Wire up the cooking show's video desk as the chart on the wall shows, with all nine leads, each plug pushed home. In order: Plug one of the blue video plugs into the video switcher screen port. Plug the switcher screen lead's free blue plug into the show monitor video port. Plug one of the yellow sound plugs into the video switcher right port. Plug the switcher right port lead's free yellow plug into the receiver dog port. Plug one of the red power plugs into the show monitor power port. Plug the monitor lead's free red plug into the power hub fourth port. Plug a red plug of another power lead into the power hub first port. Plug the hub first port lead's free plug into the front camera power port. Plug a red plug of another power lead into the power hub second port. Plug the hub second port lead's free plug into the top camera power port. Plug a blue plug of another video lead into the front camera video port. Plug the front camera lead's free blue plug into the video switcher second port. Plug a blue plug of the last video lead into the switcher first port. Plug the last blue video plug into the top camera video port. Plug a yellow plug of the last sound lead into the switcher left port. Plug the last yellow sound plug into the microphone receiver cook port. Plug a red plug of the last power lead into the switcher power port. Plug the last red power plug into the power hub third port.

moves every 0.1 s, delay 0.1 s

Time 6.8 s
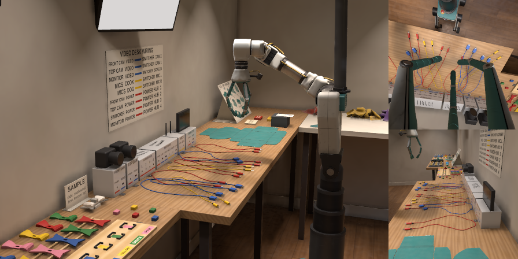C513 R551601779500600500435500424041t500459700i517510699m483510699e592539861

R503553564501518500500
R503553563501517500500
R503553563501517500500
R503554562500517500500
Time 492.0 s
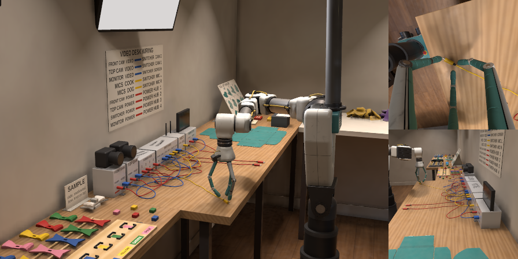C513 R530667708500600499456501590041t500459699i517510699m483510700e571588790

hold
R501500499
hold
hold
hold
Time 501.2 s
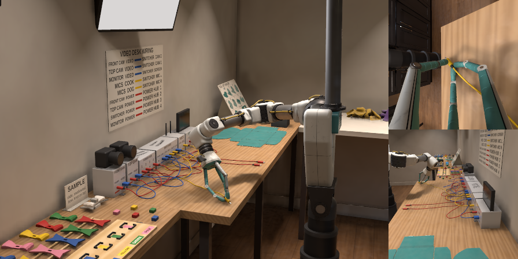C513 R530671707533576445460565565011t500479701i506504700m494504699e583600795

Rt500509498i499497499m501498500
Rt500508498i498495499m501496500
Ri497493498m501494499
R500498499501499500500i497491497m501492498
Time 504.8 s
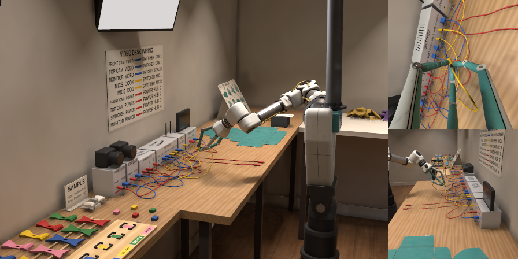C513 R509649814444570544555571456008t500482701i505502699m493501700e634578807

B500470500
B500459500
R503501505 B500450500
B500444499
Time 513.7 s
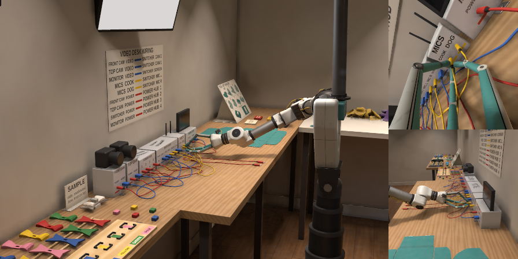C513 R492667882409531526530595492008t500485700i506504699m492502701e640607859

R499496498
R501496497
R503495496
R505495495
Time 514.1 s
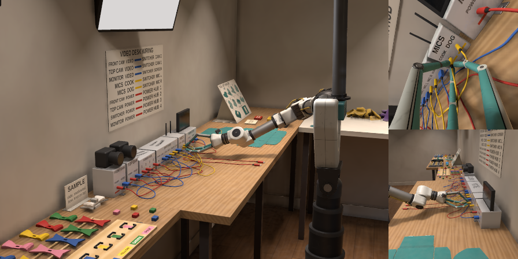C513 R492666882409531526530595492008t500484700i506503699m492502701e640607859

R506495494
R507495495
hold
hold
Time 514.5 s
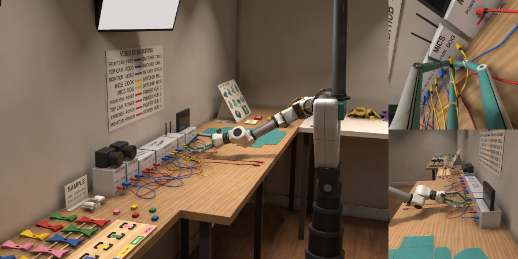C513 R494666881409531526530595492008t500484700i506502699m492501701e642606859

hold
hold
R498495495501497503500
R499496496501494504500
R500498498501493504500
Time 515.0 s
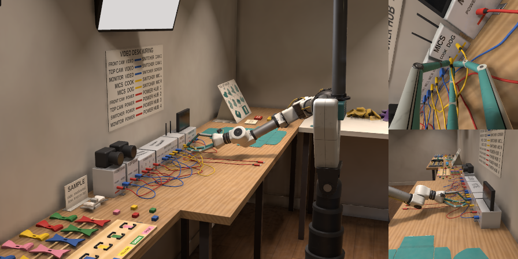C513 R494665881408530525529595492008t500484700i506502699m492501701e642606859

R502501502501494502500
R502501501
R502500499501498500500
hold
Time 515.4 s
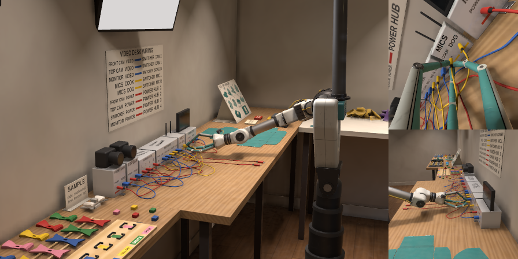C513 R493665881405526519526596495008t500484700i506502699m492501701e643609859

hold
R501498496500499500500
hold
hold
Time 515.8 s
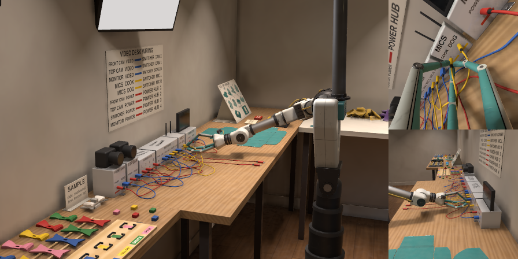C513 R494666881405526519526596495008t500484700i506502699m492501701e643608859

hold
hold
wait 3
R501498495
hold
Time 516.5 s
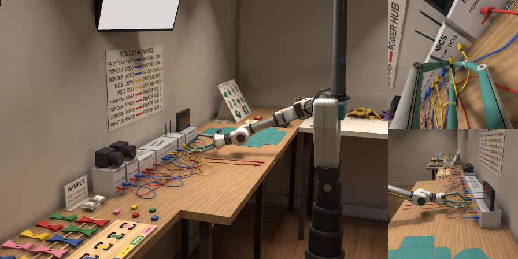C513 R494666881405526518526596495008t500484700i506502699m492501701e643607859

hold
hold
hold
R498499497
R496499497
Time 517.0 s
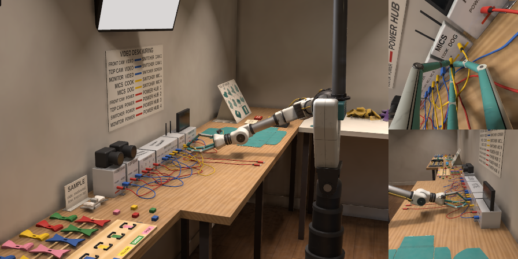C513 R494666881405526518526596495008t500484700i506502699m492501701e643607859

R495500497
R495500497
R497500497
R498499497
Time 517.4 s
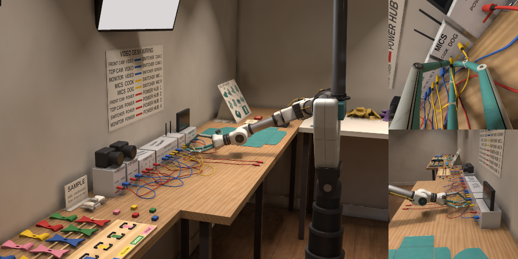C513 R492666881405526518526596495008t500484700i506502699m492501701e641607859

R498499497
hold
hold
hold
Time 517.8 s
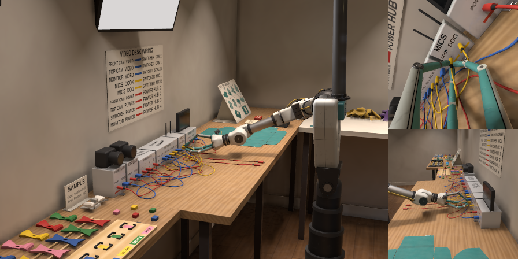C513 R491666881405526518526596495008t500484700i506502699m492501701e640608859

R499498497
hold
R498498496500502501500
R498498496500503501500
R498499495500505501500e505526491
R498499497501506500500e505527490
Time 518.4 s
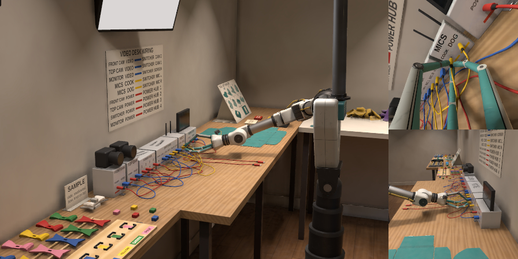C513 R491666881405526519526597495008t500484700i506502699m492501701e641610858

R498499498500506500500
R499500500500505500500
R499499500500504500500e500508497
R499499499e499506498
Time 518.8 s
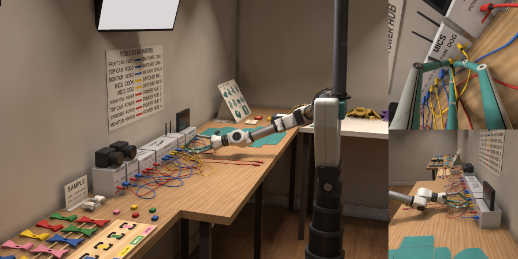C513 R491667881407526524525596494008t500484700i506502699m492501700e642616856

hold
hold
hold
hold
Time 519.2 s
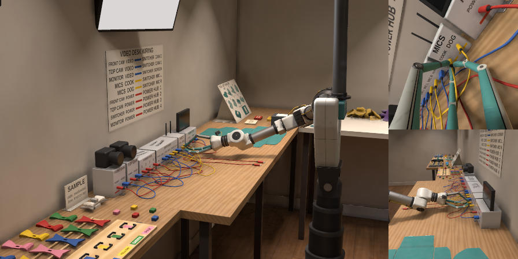C513 R491667882407526526525597493008t500484700i506502699m492501700e642617856

R499498499
R500498500
R499497500
R499497499
R498497498
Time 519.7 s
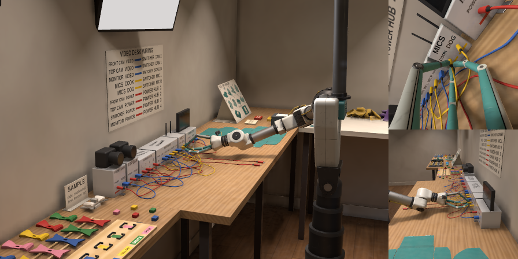C513 R491667882407526526525597493008t500484700i506502699m492501700e642617856

R497498497
R497499498
R497499499
hold
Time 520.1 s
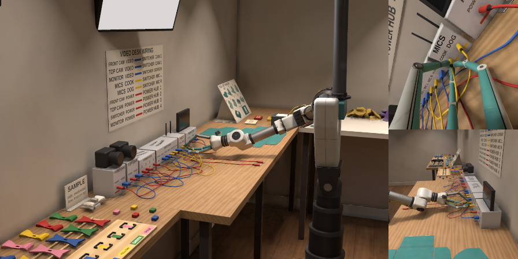C513 R491667882407526526525597493008t500484700i506502699m492501700e642617856

R498498499
R499497499
hold
hold
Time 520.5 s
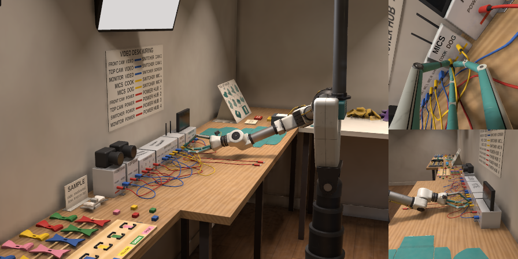C513 R490667882407526526525597493008t500484700i506502699m492501700e641617856

Rt500494500i504502499m496502499
Rt500495499
Rt500495499i504502499m496503499
Rt500498500i506504500m494504500
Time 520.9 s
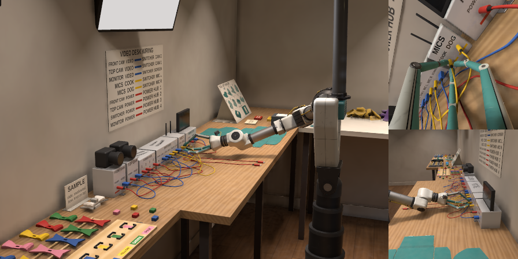C513 R490667882407526526525596493015t500479699i509504698m489503699e641617856

Rt500500501i507505501m494505500
Rt500502501i507505502m496505501
Rt500502500
hold
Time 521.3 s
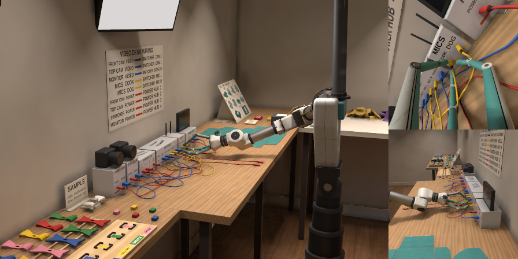C513 R490667883407526526525596493025t500479700i515507699m483509700e641617856

hold
R503495492501505502500m500501499
R507495490501509503500
R508496491501509502500
hold
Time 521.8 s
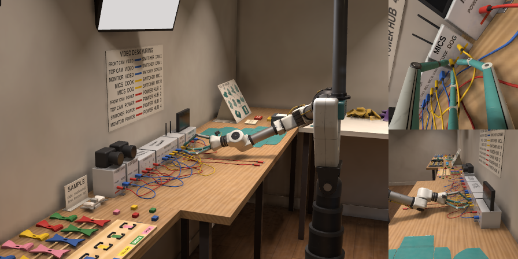C513 R490666881408525530524597493026t500480700i516508699m483510699e641616856

hold
hold
hold
hold
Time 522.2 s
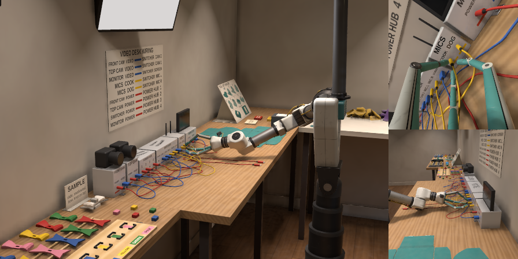C513 R492666881409524535523597492026t500480700i517508700m483510699e641615856

hold
hold
R500498499
hold
hold
R501497499
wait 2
Rt500517498i476487490m523486490
hold
R500498498t500514498i478488489m523487489
